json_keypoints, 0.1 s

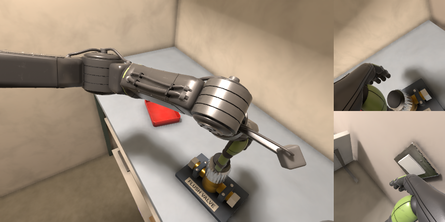R 589 -228 1211, 90 42 -7, 43 -87 25, 96, tips 15 -12 123, 21 106 124, 4 106 125, -13 107 122, -28 104 102. L 560 -37 993, -1 0 -100, -96 -27 1, 82, tips 15 2 125, 21 -95 126, 4 -95 125, -12 -96 122, -28 -97 106. Camera 290 -188 1359, 37 64 -67, 89 -46 6
{"right": {"points": [481.0, -278.2, 1219.8, 564.8, -177.1, 1196.9, 614.2, -278.1, 1225.4], "thumb": [14.9, -12.0, 123.1], "index": [21.1, 105.6, 124.2], "middle": [3.9, 106.3, 125.3], "ring": [-12.6, 106.7, 121.6], "little": [-28.1, 104.3, 102.2]}, "left": {"points": [560.8, -36.7, 1113.4, 511.2, -50.8, 993.7, 609.2, -23.7, 993.1], "thumb": [14.6, 1.5, 124.7], "index": [21.0, -94.9, 125.6], "middle": [4.1, -95.5, 125.5], "ring": [-12.4, -95.8, 121.5], "little": [-28.2, -96.5, 106.3]}}

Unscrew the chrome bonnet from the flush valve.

{"right": {"points": [481.0, -278.4, 1219.6, 564.8, -177.3, 1196.8, 614.2, -278.3, 1225.4]}, "left": {"points": [556.9, -30.2, 1097.2, 513.0, -42.6, 977.5, 599.5, -18.6, 977.0], "thumb": [15.6, -11.5, 125.7], "index": [21.0, -87.9, 126.6], "middle": [4.1, -91.5, 125.5], "ring": [-12.4, -92.8, 121.5], "little": [-27.2, -94.5, 107.3]}}
